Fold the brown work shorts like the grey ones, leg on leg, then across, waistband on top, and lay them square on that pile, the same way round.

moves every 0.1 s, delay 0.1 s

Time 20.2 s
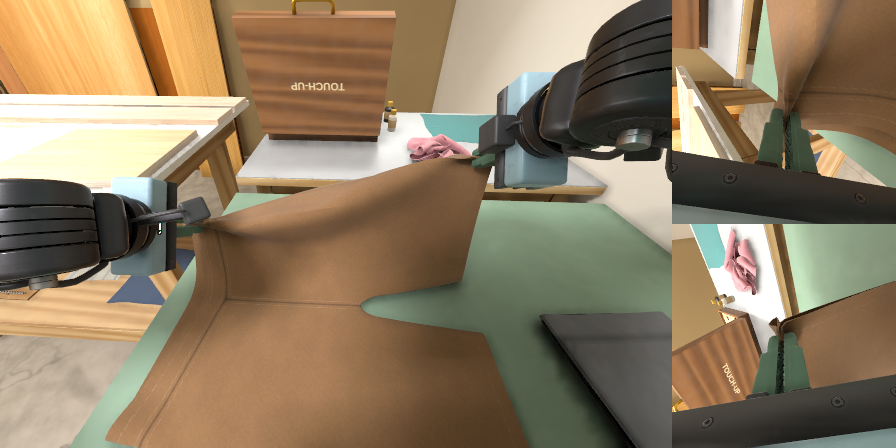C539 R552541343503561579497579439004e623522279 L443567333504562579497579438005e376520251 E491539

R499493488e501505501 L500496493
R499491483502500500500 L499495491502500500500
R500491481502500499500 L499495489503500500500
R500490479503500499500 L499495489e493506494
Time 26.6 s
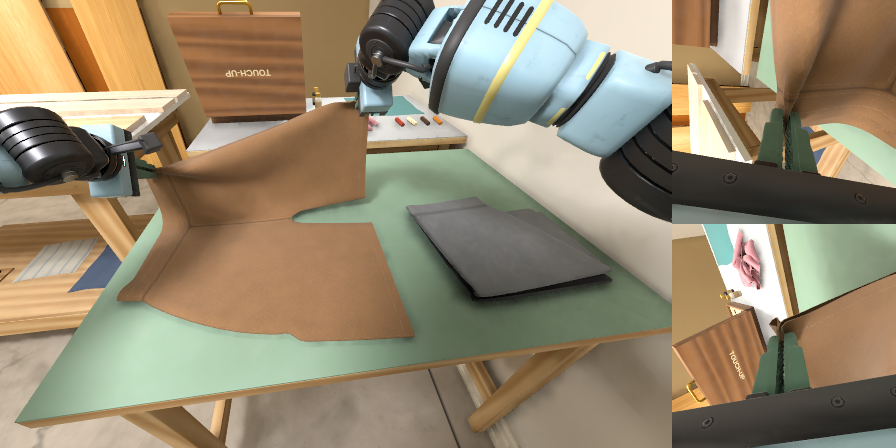C539 R510535396488558581509582443004e575522304 L404563372488558581509582443005e379527257 E491539

R497499505501499500500 L497499503 B495500497
R497500504 L497500503 B496500498
R499501503 B497501499
R499500502 L499500501
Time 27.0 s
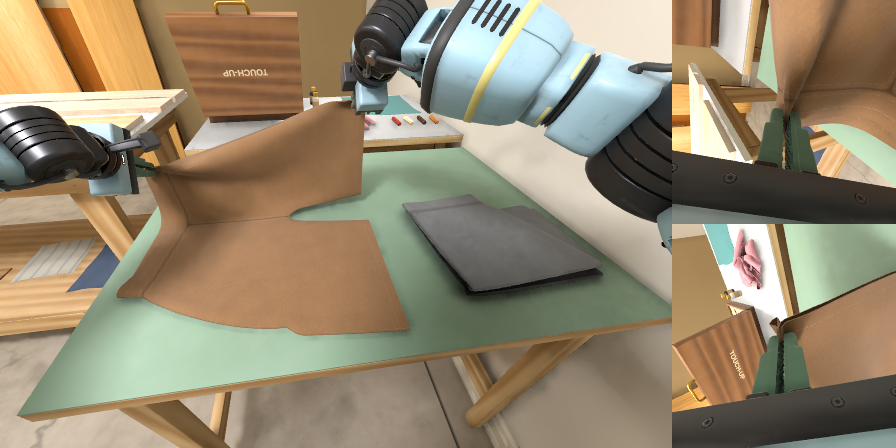C539 R508535398487557581509582444004e572522304 L403563374488557581509582444005e379527258 E491539

hold
R500500501
hold
hold
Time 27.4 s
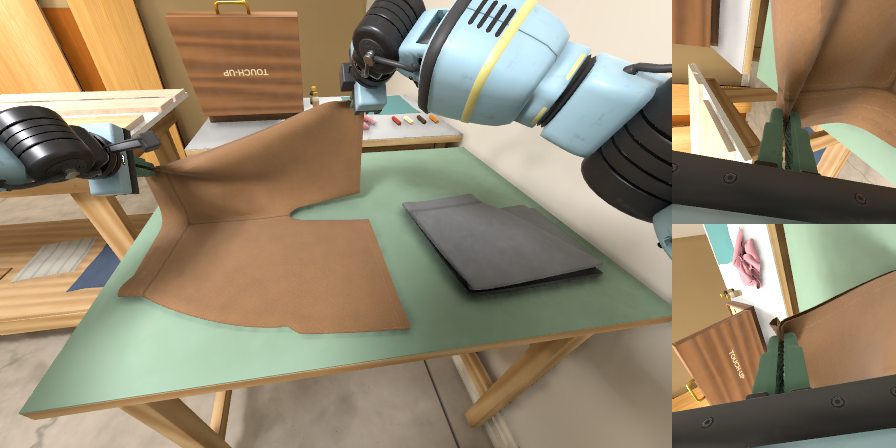C539 R508535398487557581509582444004e572522304 L402564374488557581509582444005e379527258 E491539

hold
hold
L500500500
hold
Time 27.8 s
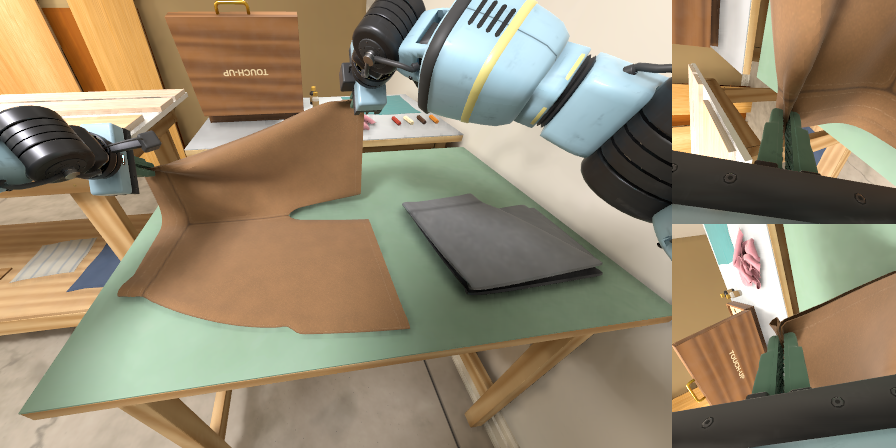C539 R508535398487557581509582444004e572522304 L402564374488557581509582444005e379527258 E491539

hold
hold
hold
hold
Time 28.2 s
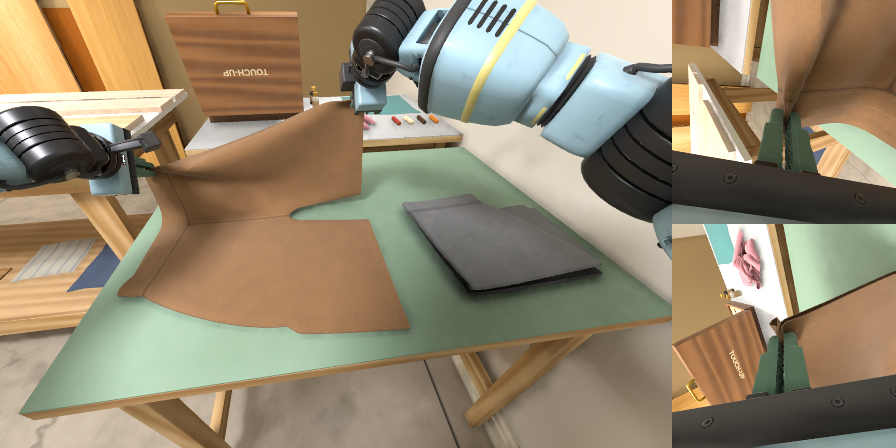C539 R508535398487557581509582444004e572522304 L403564374488557581509582444005e379527258 E491539

hold
hold
hold
hold
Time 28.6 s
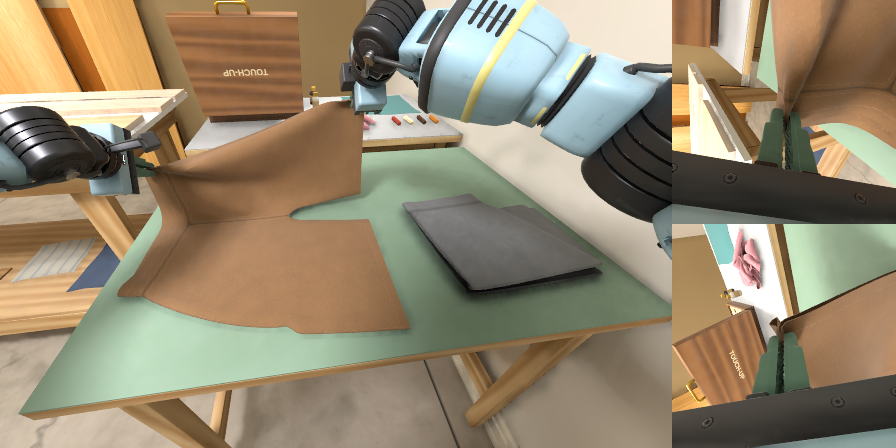C539 R508535398487557581509582444004e572522304 L403564374488557581509582444005e379527258 E491539

hold
hold
R503497491503500500500 L501498495503501501500
R506494482507499501500 L503497490507503502500
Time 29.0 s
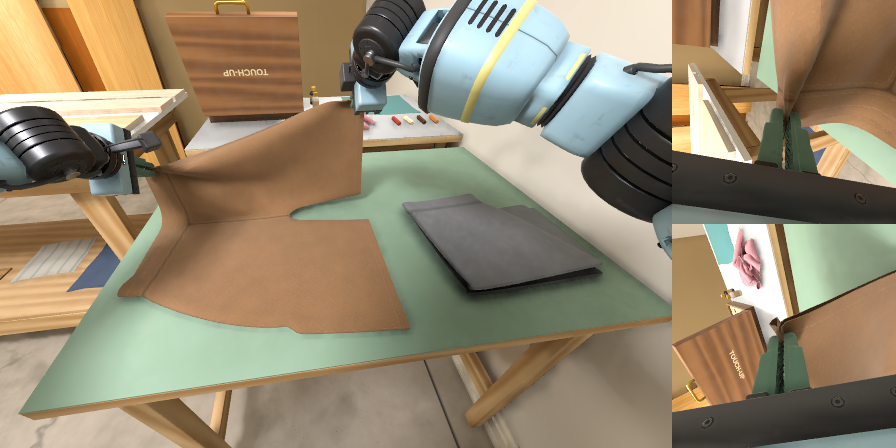C539 R508535398487557581509582444004e572522304 L403564374488557581509582444005e379527258 E491539

R507494478509499502500 L504497487509505501500
R505496477509499502500 L503498487510505501500
R503498474510498502500 L501499487510505501500
R504498472510498502500 L502500486510506501500
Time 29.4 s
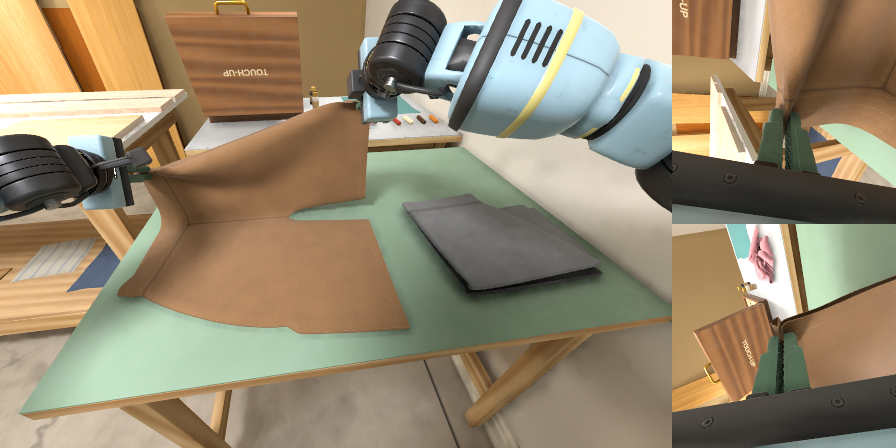C539 R510533388484545588508589456004e584523302 L404563368492545589503589455005e374530252 E491539

R505500470510498501500 L503499484511506500500
R505502468509498501500 L502501483510505500500
R505504468508498502500 L502502483509505500500
R505505469507499502500e519506493 L503503483508504500500
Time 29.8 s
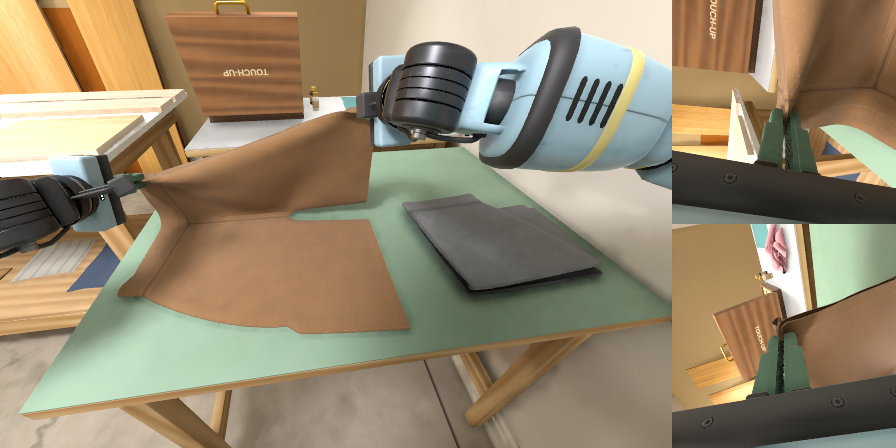C539 R512533374480531593507595469004e596526299 L405563361500531595500595469005e367537243 E491539

R504506471506499501500e514504494 L503503484506503500500
R504507474504499501500e513504495 L503504486504503500500e493520486
R504508475503499501500 L502505488504503500500e496533486
R503509476503499501500 L501505488504503500500e496539484
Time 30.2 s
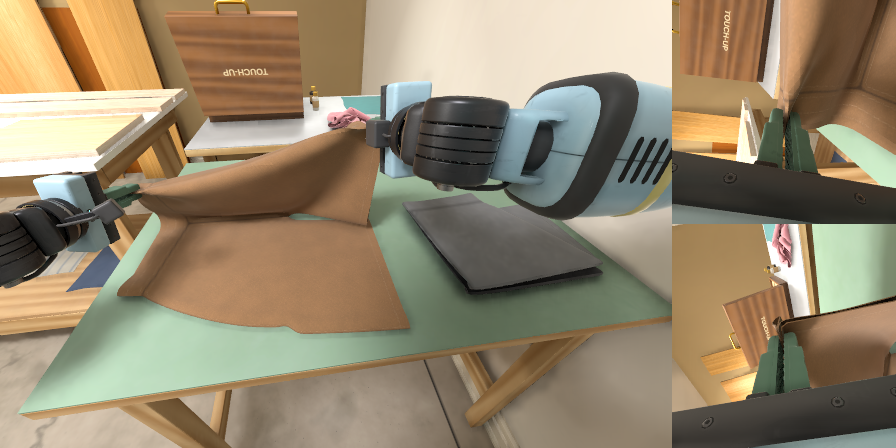C539 R514536363478524594506597476004e603528296 L407564355504524597499597476005e363544236 E491539

R503512476503499500500 L501505487503502500500e498538484
R504513476503499500500 L502505487503502500500e500534485
R504513476503499501500 L502507487503502500500e502532486
R504514478 L502507489503501500500e503528487
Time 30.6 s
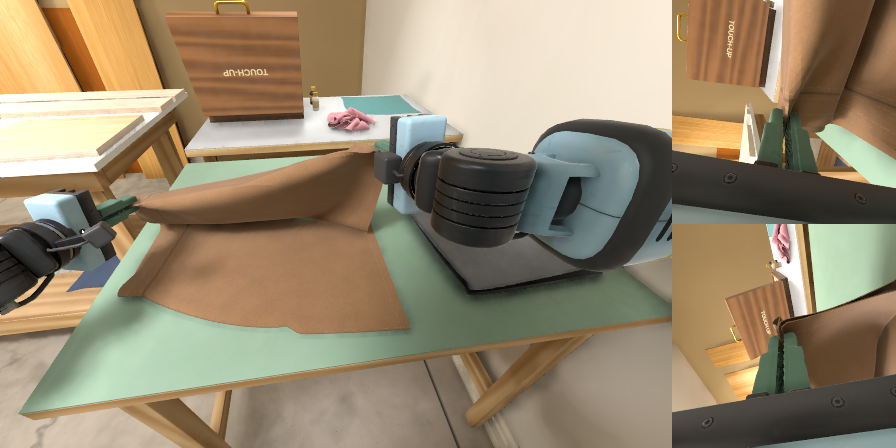C539 R516542351475519595505598481004e607531295 L407567349509520598498598480005e363560229 E491539

R503513481502500500500 L501507490502501500500e503523488
R502513483e502500499 L501506491e503518490
R502512486e499482497 L501506493501500500500e502514492
R501505493500500500500e499479497 Le501507496
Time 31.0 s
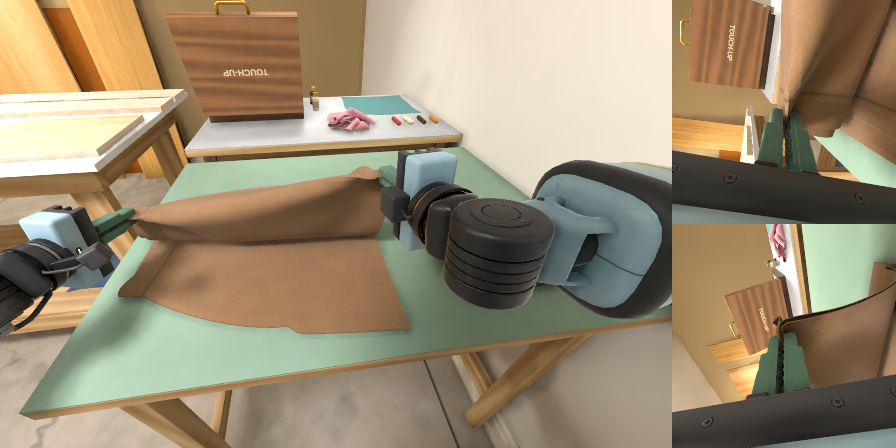C539 R517548342475517595505599483004e609534294 L408570344510518598498598482005e364570224 E491539

R500502498 L500501499
R500501500
hold
hold
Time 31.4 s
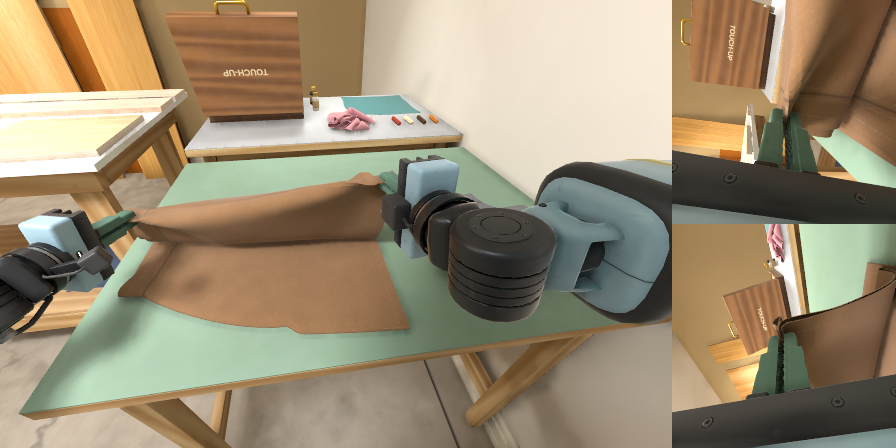C539 R518549341475517595505598483004e608528293 L408571344510518598498598483005e364572223 E491539

hold
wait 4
R501504495499500500500 L500502498499499500500
R502508490497501499500 L500504496497499500500
R502512488495502499500 L501506494495498500500
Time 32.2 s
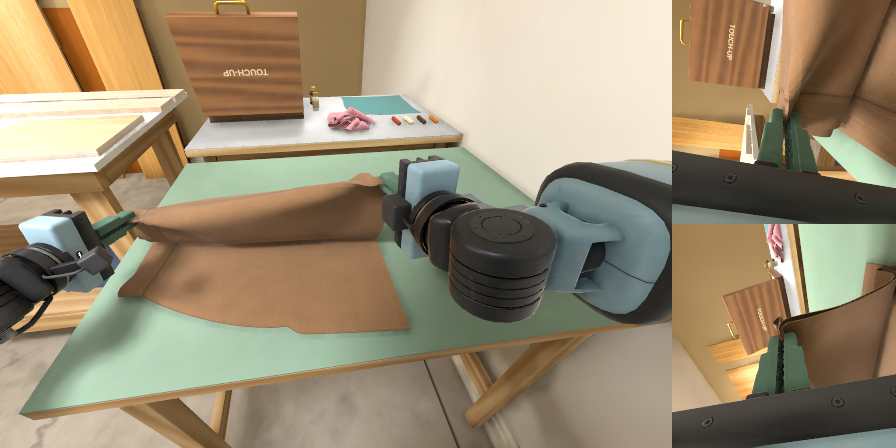C539 R518549340475518595505598482004e608529293 L408571343509518598498598482005e364572223 E491539

R502514487494502499500 L501506494494497500500
R502516486494502498500 L501507494493497501500
R503518485493502498500e495501503 L500508493492497501500
R503520485492502498500e495500503 L500510492492496500500e499496500
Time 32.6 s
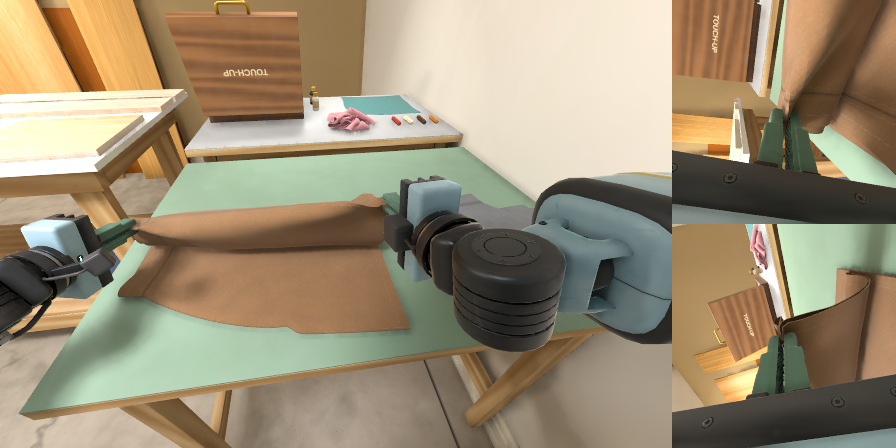C539 R518555336477526594506597475004e607530295 L409574341507526596499597474005e364570224 E491539

R503522485492502498500 L501510492492496500500e500500503
R502524486491502498500 L501511493491496501500
R502524487491502498500 L501511494491496500500
R502524488491502498500 L501511495491496500500
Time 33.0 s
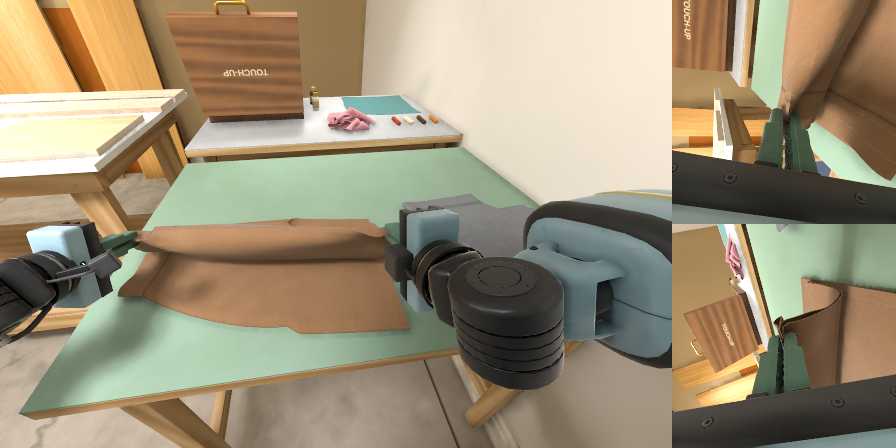C539 R520564329481537591508593464004e604531296 L409578338501538593500593462005e364570225 E491539

R502525489490502498500e496505504 L500512495491496500500
R501524491490502499500e496504503 L500511496492496500500
R501523492491502499500 L500510496492496500500
R502522494492501498500 L500509496493496499500
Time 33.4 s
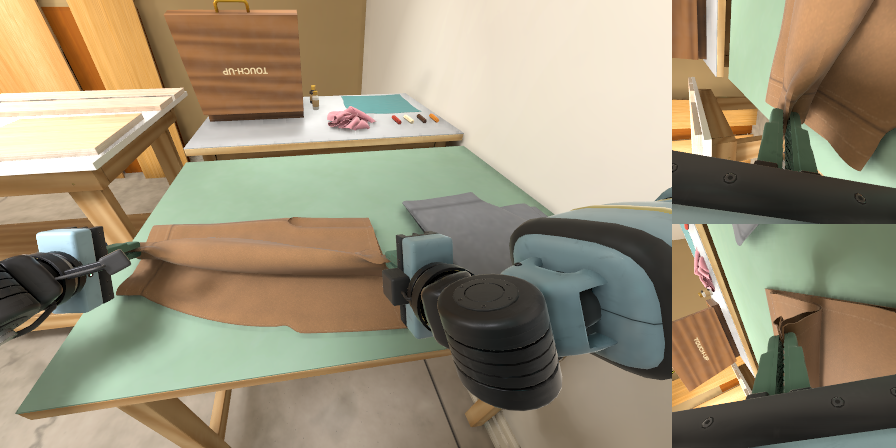C539 R520576324485552584509585449004e602534298 L410583335496551586502586449005e365570228 E491539

R502521496492501498500 L501511497493497499500
R501517497493501499500 L500508498494498500500
R500514497494501499500 L499507498495498500500
R500508498 L499504499497498500500
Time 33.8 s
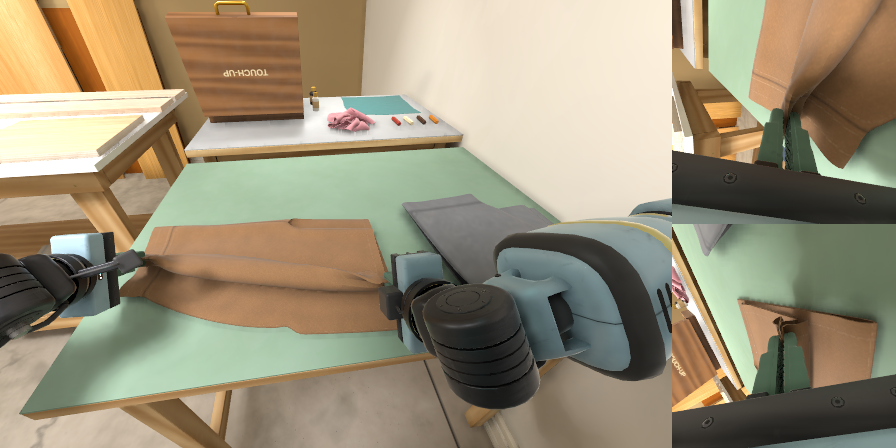C539 R521585322487561579510580440004e601538299 L410588334493558581505581442005e366571231 E491539

R500502499498500500500
R501500500499500500500
hold
hold
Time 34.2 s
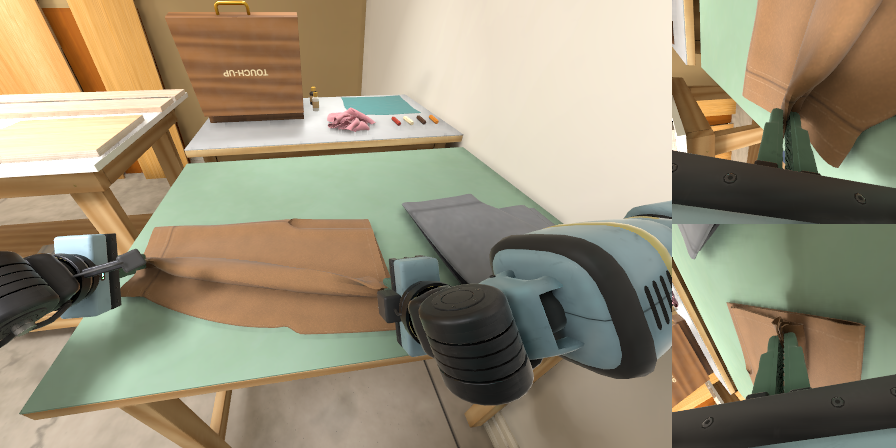C539 R521588321488564576510577436004e601539299 L410589334492561579506579439005e366571231 E491539

R500500500
R500499501 L500499501
R499492504 L499495503
R499485508 L499491506499499500500
R499480511e502484497 L498488508498498500500
R499477514 L498486509499497500500
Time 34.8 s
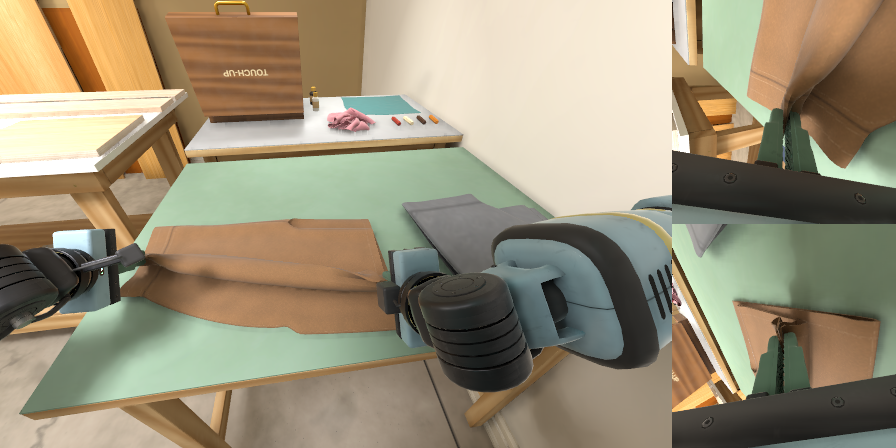C539 R520584323488564576510577437004e602537298 L410587335491562578506579439005e367571233 E491539

R498475516 L498486509499497499500
R498474517 L498485510498498500500
R497471519 L498485512498498500500
R497470521 L498486512
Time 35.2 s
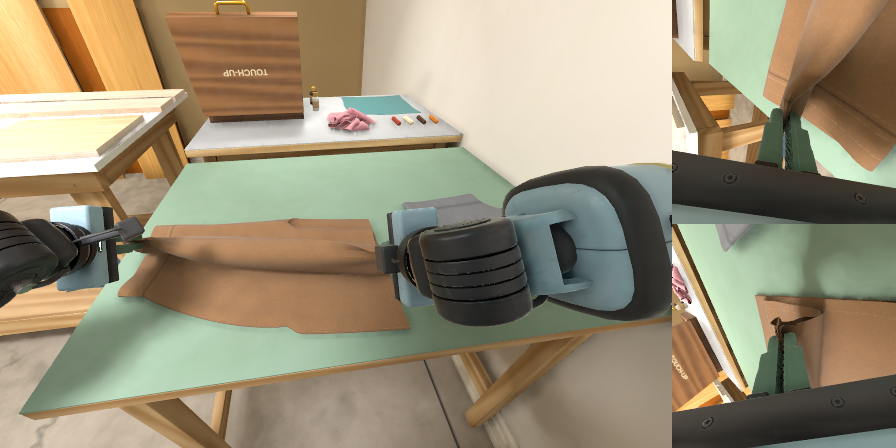C539 R519573330488564576510577436004e603530297 L409580339489563577509577437005e369569239 E491539

R497469523499500500500 L498485512498499500500
R496468524498500500500e495484498 L497484513498499500500
R496468526e495483498 L498485514498499499500
R496468527499500500500 L497486514
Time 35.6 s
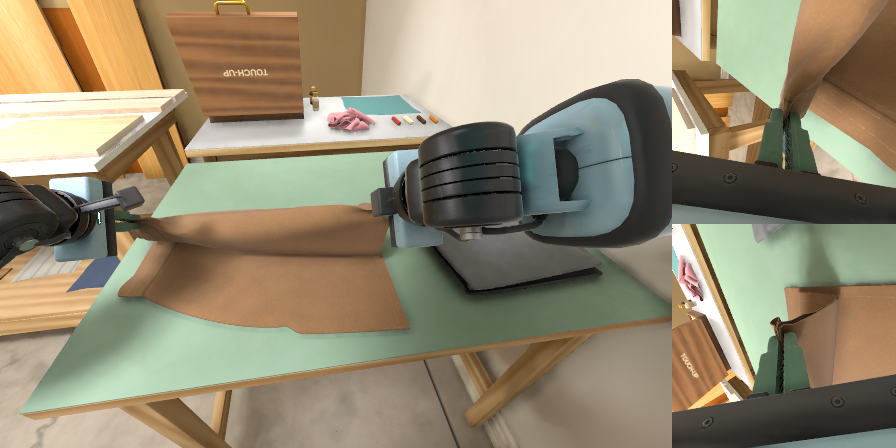C539 R518559340488566575510575435004e602524296 L408574345488565575510576436005e372567246 E491539

R496470528498500499500 L497487515498500500500
R496474529 L497489515498500500500
R496478531499500500500 L498491516498500500500
R496482532499500500500 L498493516
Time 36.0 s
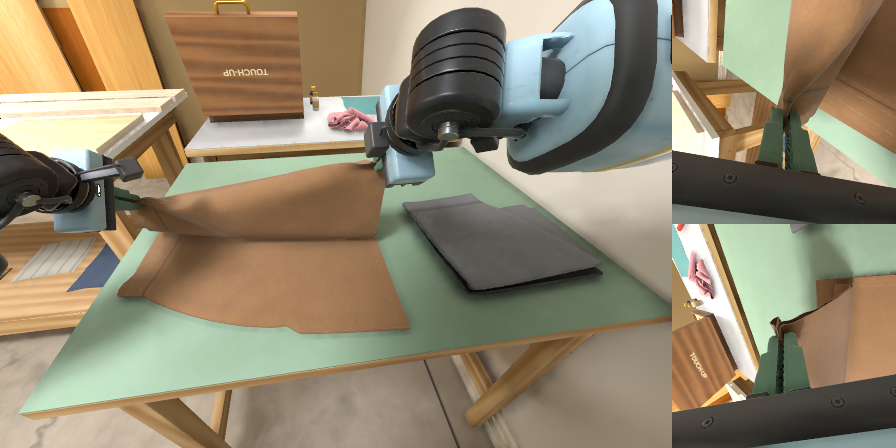C539 R516546352489568573511574433004e597519296 L407568351488567573510574434005e375563252 E491539

R495485533499500500500 L497493517499500500500
R495488533499500500500 L497494517499500500500
R495490532499500500500 L497495517
R496491531 L497496517499499500500
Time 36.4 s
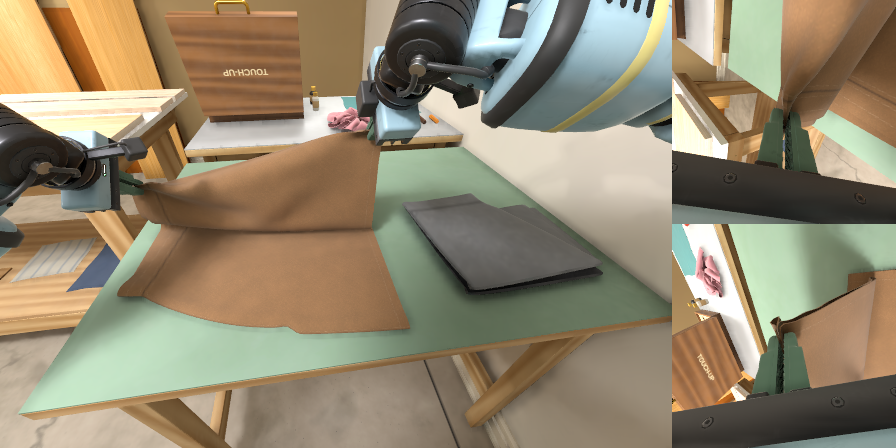C539 R514539367489569571511572432004e590517299 L406565359489569572510573432005e379561258 E491539

R496493530499500500500 L497497516498499500500
R496495529 L498497514
R496496526 L498498513499500500500
R497497521 L497499511
